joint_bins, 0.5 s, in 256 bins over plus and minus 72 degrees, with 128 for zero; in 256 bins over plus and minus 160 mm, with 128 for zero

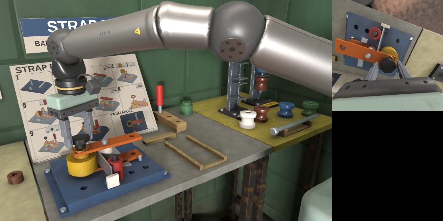R joints -59 62 -36 44 -148 -81 -168, 524 511 125, 0 0 -100, -39 92 0, 51. Torso joints 529. Camera -101 646 404, 80 -50 -33, -54 -84 -2

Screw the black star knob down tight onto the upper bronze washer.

128 128 127 128 128 128 130 92 128
